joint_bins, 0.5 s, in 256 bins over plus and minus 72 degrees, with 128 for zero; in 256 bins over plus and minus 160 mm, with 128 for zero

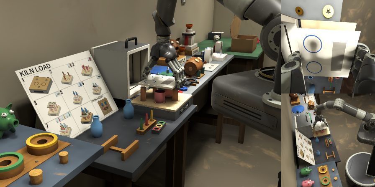R joints -20 54 -36 85 20 63 103, 689 -38 132, 0 0 -100, -83 -55 0, 152, tips 0 -96 174, 30 84 177, 0 84 177, -30 85 177. Torso joints 832. Base. Camera -431 701 534, 83 -46 -32, -49 -87 0

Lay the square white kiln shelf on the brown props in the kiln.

129 129 129 128 129 127 128 239 128 128 128 128 128 128 128 128 128 128 128 128 128 128 128 128
